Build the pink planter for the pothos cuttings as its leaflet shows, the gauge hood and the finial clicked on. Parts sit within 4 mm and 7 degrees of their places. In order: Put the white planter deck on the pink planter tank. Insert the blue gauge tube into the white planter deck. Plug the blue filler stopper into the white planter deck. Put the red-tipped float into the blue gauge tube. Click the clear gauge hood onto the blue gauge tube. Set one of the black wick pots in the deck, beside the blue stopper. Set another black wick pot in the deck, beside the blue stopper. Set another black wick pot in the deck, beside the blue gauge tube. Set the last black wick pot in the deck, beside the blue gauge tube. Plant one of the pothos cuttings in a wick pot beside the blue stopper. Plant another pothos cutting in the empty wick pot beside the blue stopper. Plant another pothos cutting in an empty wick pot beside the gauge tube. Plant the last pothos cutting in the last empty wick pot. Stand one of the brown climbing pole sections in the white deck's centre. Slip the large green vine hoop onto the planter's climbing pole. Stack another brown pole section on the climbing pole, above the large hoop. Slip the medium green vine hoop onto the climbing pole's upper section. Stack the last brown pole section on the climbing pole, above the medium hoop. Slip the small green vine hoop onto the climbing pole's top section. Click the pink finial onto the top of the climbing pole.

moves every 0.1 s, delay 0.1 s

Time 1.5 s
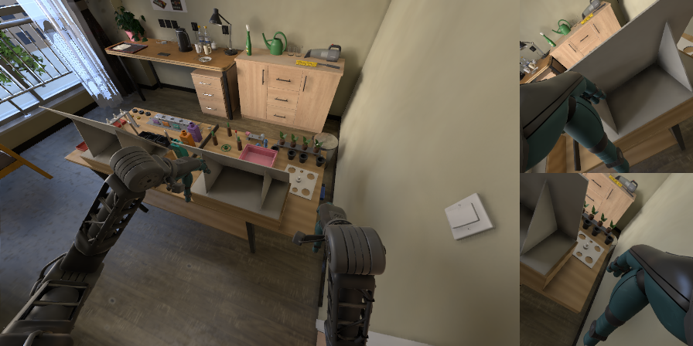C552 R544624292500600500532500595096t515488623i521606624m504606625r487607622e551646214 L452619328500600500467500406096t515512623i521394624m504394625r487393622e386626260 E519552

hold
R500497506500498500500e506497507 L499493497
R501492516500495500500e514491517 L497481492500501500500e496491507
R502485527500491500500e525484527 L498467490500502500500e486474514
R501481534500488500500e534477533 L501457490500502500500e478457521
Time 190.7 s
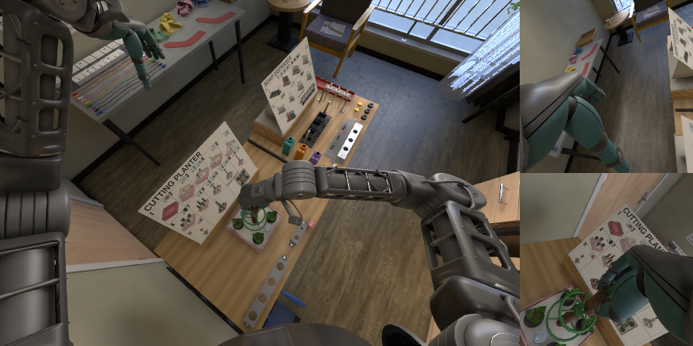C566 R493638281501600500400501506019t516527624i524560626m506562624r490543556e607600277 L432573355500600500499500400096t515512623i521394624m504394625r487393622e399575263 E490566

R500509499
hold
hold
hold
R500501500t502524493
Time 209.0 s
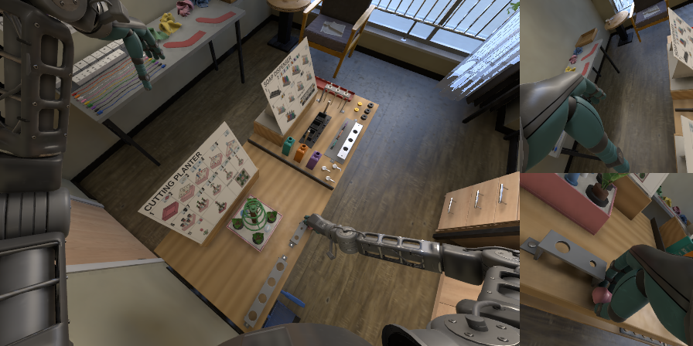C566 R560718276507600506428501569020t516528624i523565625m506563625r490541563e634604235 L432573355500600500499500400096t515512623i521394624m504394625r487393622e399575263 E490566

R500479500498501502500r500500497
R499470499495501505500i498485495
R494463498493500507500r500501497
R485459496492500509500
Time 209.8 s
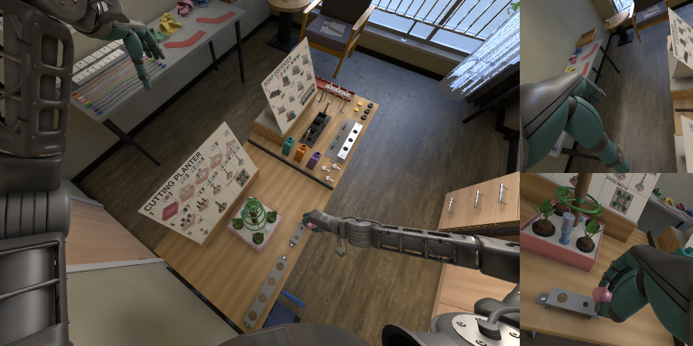C566 R549689272486598486429500571020t516528624i524565625m507562625r490542557e641585238 L432573355500600500499500400096t515512623i521394624m504394625r487393622e399575263 E490566

R472462492487501513500
R472464494487501513500
R472464496487501514500
R472465498487501514500
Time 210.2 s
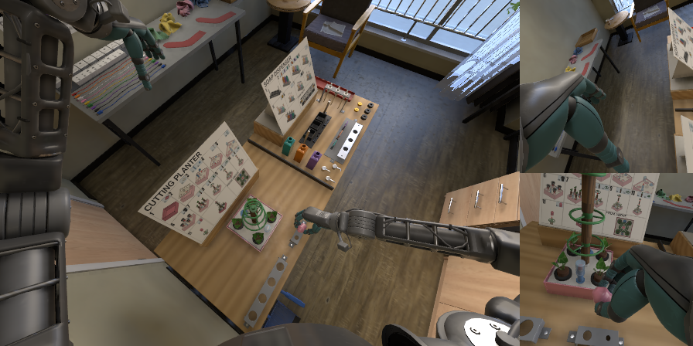C566 R538674268470591470430501571020t516528624i524565625m507562625r490542556e641582240 L432573355500600500499500400096t515512623i521394624m504394625r487393622e399575263 E490566

R473465500487501513500
R473465502487501513500
R473465504487501514500e495502512
R472465507487501514500
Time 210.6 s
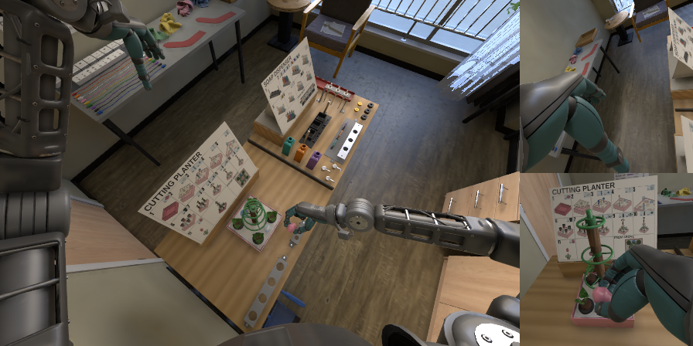C566 R525658268453576455431501572020t516528624i524565625m507562625r490542556e640581243 L432573355500600500499500400096t515512623i521394624m504394625r487393622e399575263 E490566

R472464511488502514500
R472464512488502514500
R472463514487501514500
R470463516488501514500
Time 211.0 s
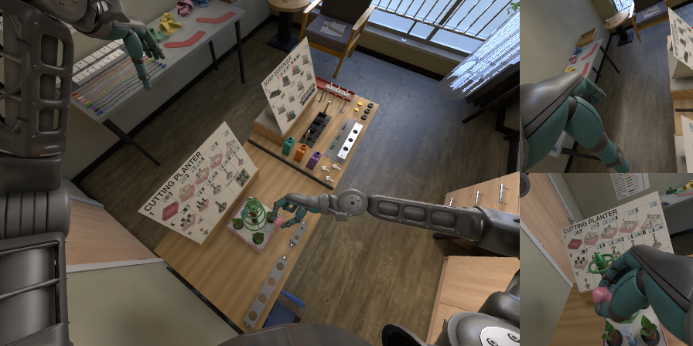C566 R511640272437552443432500574020t516528624i524565625m507562625r490542556e636586250 L432573355500600500499500400096t515512623i521394624m504394625r487393622e399575263 E490566

R470464517489501513500
R472469516490501511500
R476477514492501508500
R483493510494501506500
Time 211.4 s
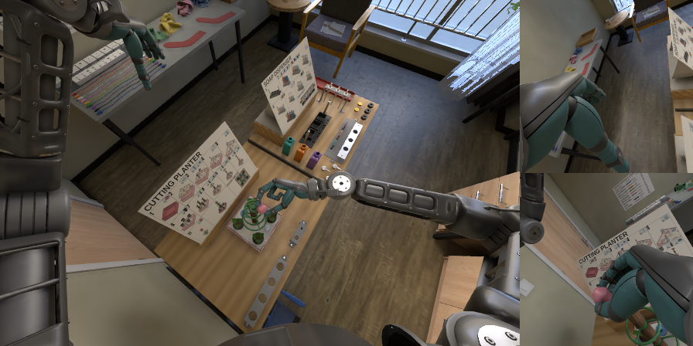C566 R500626278430533437433500574020t516528624i524565625m507562625r490542556e631592256 L432573355500600500499500400096t515512623i521394624m504394625r487393622e399575263 E490566

R489508505496501505500
R495517502497501505500
R499519500497501504500e494525488
R501513500e496517490
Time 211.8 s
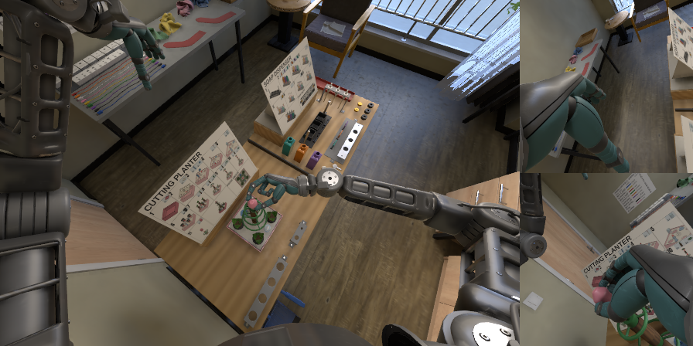C566 R494626281427522435434499575020t516528624i524565625m507562625r490542556e626600258 L432573355500600500499500400096t515512623i521394624m504394625r487393622e399575263 E490566

hold
Rt500526490r500501499
hold
hold
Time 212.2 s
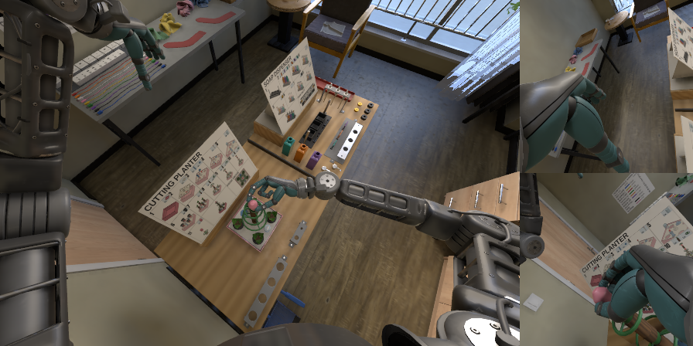C566 R494630281426520436434499575020t516528624i524565625m507562625r490543556e625604255 L432573355500600500499500400096t515512623i521394624m504394625r487393622e399576263 E490566

R500502500501500503500
R500503500502500505500
R499504499502499506500e495519488
R500504500502500506500e494520487
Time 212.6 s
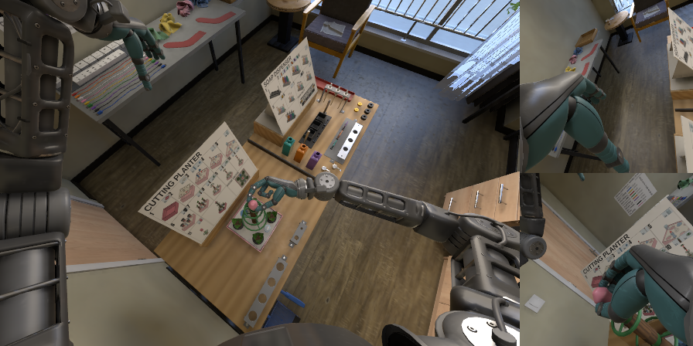C566 R495631283426518436434496575020t515528624i523564625m507563625r490543555e625608256 L432574357500600500499500400096t515512623i521394624m504394625r487393622e399576264 E490566

R500505500501500504500e496514490
R500505500e497509494
R500505500e497507495
R500506500e498506495
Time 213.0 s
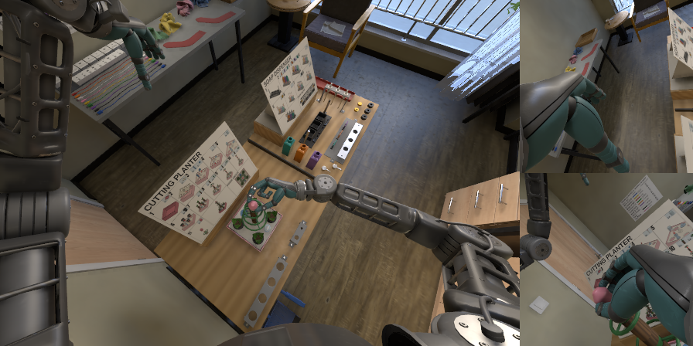C566 R494632281425515436434490575020t515528624i523564625m507563625r490543555e622613249 L432573355500600500499500400096t515512623i521394624m504394625r487393622e399575263 E490566

R500506500
R500505500
R500505500
R500506500
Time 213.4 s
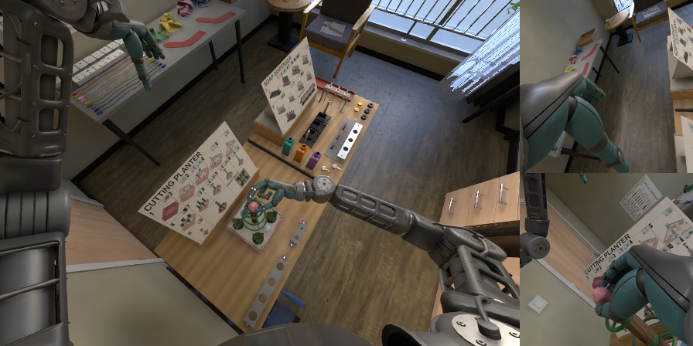C566 R494634281425515436434490575020t515528624i523564625m507563625r490543555e622615248 L432573355500600500499500400096t515512623i521394624m504394625r487393622e399575263 E490566

R500506500
R500505500t502526491
hold
hold
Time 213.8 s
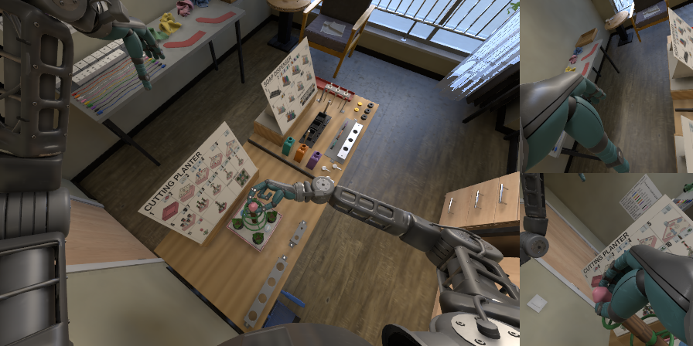C566 R494636281425514436434490575020t516528624i524565625m507563625r490543555e621617247 L432573355500600500499500400096t515512623i521394624m504394625r487393622e399575263 E490566

R501504499
R501505499
R500507500
R500509500
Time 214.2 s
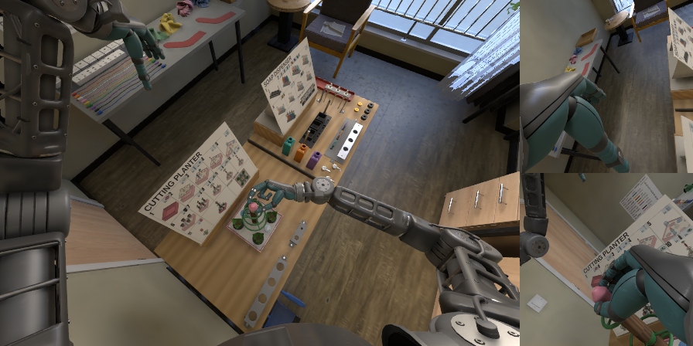C566 R495638283425514435434490574020t518529624i524565625m507562625r490543555e621618249 L432573357500600500499500400096t515512623i521394624m504394625r487393622e399576265 E490566

R501510499
R501511499t497525491
R501513498t499526490i497485495
R502514498
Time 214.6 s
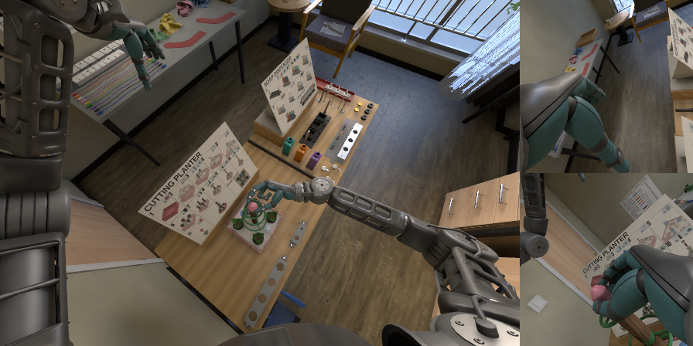C566 R494640283425514435434490574019t519530624i524565625m507562625r490543555e620619249 L432573357500600500499500400096t515512623i521394624m504394625r487393622e399576264 E490566

R501511498
Ri499488497m498487494
hold
Ri498486496
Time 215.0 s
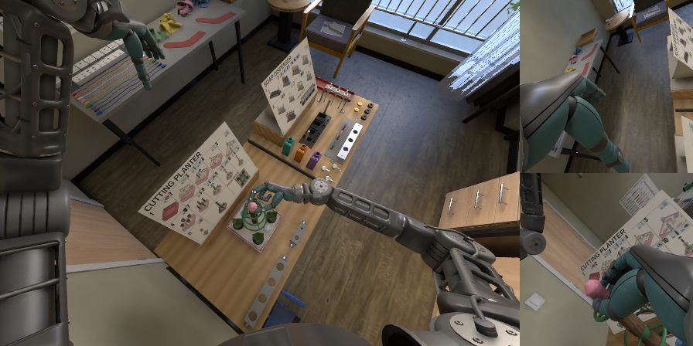C566 R494641283425514435434490574016t521531623i524565625m506561625r490543555e620620248 L432573357500600500499500400096t515512623i521394624m504394625r487393622e399576264 E490566

Rt496523491
Rt496518494i499489497m500491496
R501503499t499506498i500496499m500497499
R501502500t500499500i500501500m500501500
R500500500t500497500i500503500m500503500
R500497500t500496500i500505500m500505500
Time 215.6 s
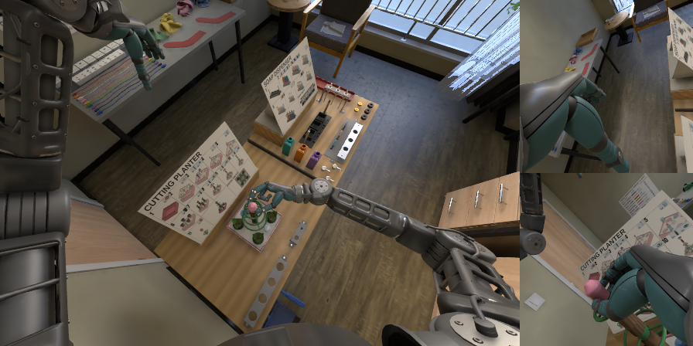C566 R494641281425515436434490575020t521529623i524567626m506563625r490543555e620619246 L432573355500600500499500400096t515512623i521394624m504394625r487393622e399575263 E490566

R500495500t497484501i500515500m499518500r500498504
R501494501t495486501i500513500m499520500r500497506
R506495505i500507499m500515499r500498507
R513496510t497497500m501503500r500499506
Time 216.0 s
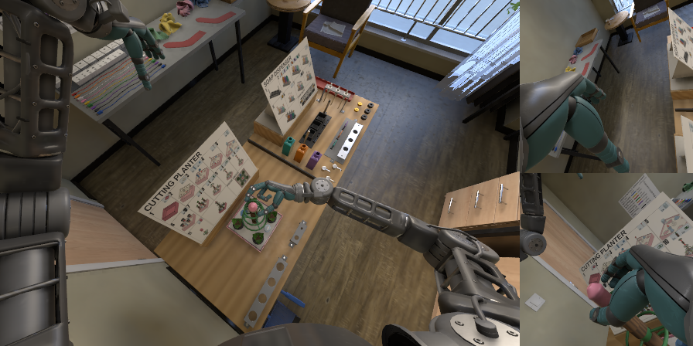C566 R495638282425515436434491575051t517515624i524580625m506583625r490541561e621617247 L432573355500600500499500400096t515512623i521394624m504394625r487393622e399575263 E490566

R521496517t498499500i500499500m501497500r500500504e505497495
R527494522m500496501
R531490526r500500501e507494497
R533486529e506494498
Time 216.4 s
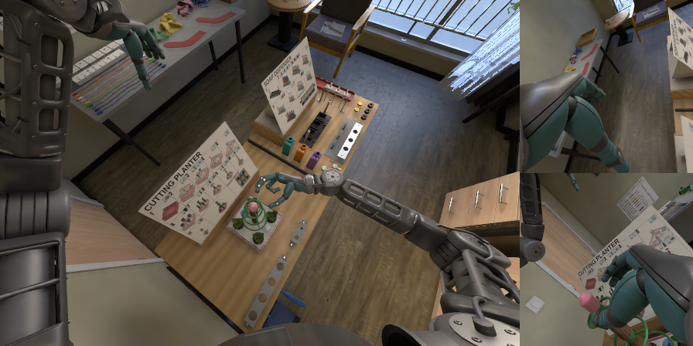C566 R506636291425515436434491575050t515514624i524580625m506580625r490540565e623615245 L432573355500600500499500400096t515512623i521394624m504394625r487393622e399576263 E490566

R531485527r500500501
R528484524e504494501
R522486519e502499499
R516491513
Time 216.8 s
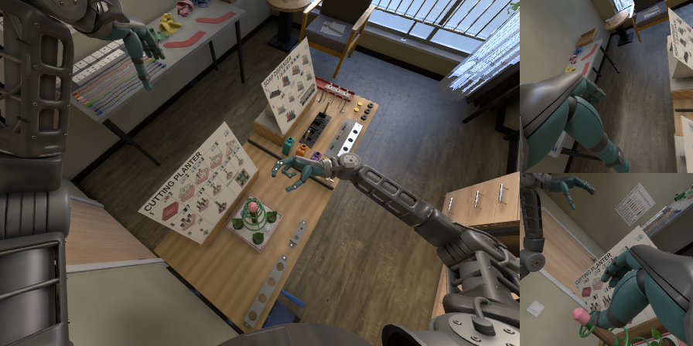C566 R519629302425515436434491575050t515514624i524579625m506579626r490540566e625613245 L432573355500600500499500400096t515512623i521394624m504394625r487393622e399576263 E490566

R508495507
hold
hold
hold
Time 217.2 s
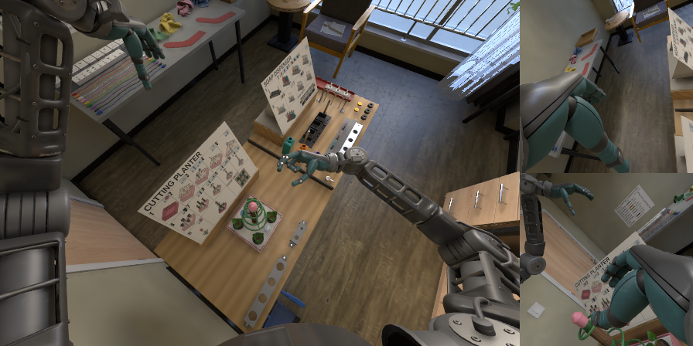C566 R521628304425515436434491575050t515514624i524579625m506579626r490540566e625612245 L432573355500600500499500400096t515512623i521394624m504394625r487393622e399575263 E490566

hold
hold
hold
hold
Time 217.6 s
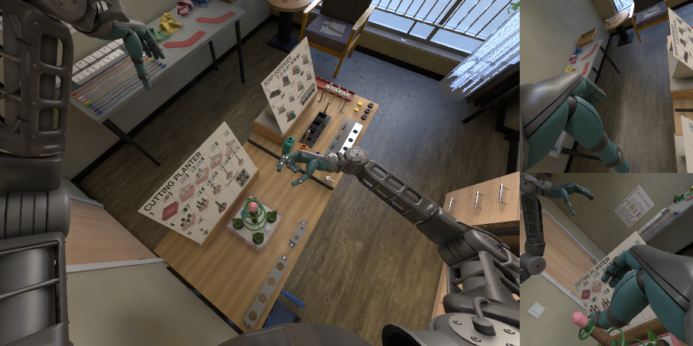C566 R521628304425515436434491575050t515514624i524579625m506579626r490540566e625612245 L432573355500600500499500400096t515512623i521394624m504394625r487393622e399575263 E490566

hold
hold
hold
hold
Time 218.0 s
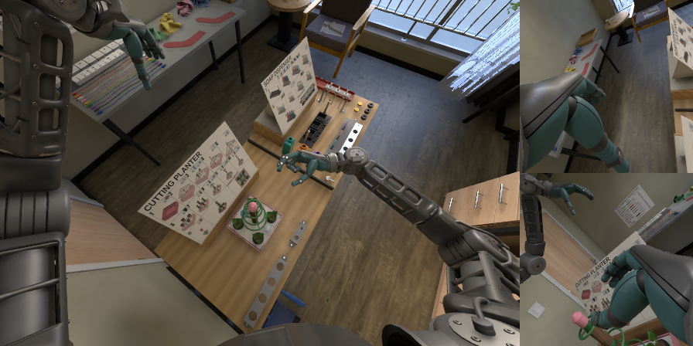C566 R521628304425515436434491575050t515514624i524579625m506579626r490540566e625612245 L432573355500600500499500400096t515512623i521394624m504394625r487393622e399575263 E490566

done
